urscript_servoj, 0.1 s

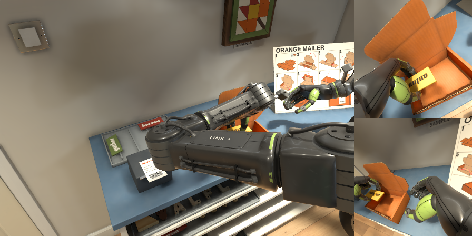R joints 18 70 -36 121 82 -25 48, 425 -168 141, -2 81 -58, 100 3 0, 37, tips 15 21 124, 21 72 126, 3 72 126, -12 72 122, -27 75 109. L joints 69 34 -83 120 36 -87 80, 447 69 102, -1 0 -100, -100 7 1, 40, tips 15 -19 124, 24 -73 125, 6 -74 125, -10 -42 56, -22 -42 51. Torso joints 382. Base. Camera -55 514 620, 75 -33 -58, -42 -90 -4
servoj([0.3063, 1.2265, -0.6198, 2.1124, 1.4291, -0.4300, 0.8356]) # right
rq_move(157) # right
set_thumb([0.015, 0.021, 0.124]) # right
set_index([0.021, 0.072, 0.126]) # right
set_middle([0.003, 0.072, 0.126]) # right
set_ring([-0.012, 0.072, 0.122]) # right
set_little([-0.027, 0.075, 0.109]) # right
servoj([1.1971, 0.6016, -1.4459, 2.1009, 0.6297, -1.5255, 1.3897]) # left
rq_move(149) # left
set_thumb([0.015, -0.019, 0.124]) # left
set_index([0.024, -0.073, 0.125]) # left
set_middle([0.006, -0.074, 0.125]) # left
set_ring([-0.010, -0.042, 0.056]) # left
set_little([-0.022, -0.042, 0.051]) # left
set_torso([0.382])
set_base([0.000, 0.000, 0.0000])

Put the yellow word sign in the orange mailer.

servoj([0.3063, 1.2264, -0.6197, 2.1137, 1.4264, -0.4309, 0.8387]) # right
set_thumb([0.015, 0.020, 0.124]) # right
servoj([1.1682, 0.4807, -1.5051, 2.0209, 0.5596, -1.5285, 1.4509]) # left
rq_move(187) # left
set_thumb([0.016, -0.036, 0.120]) # left
set_index([0.023, -0.065, 0.124]) # left
set_middle([0.006, -0.065, 0.123]) # left
set_ring([-0.010, -0.043, 0.055]) # left
set_little([-0.021, -0.041, 0.051]) # left
set_base([0.000, 0.000, -0.0001])
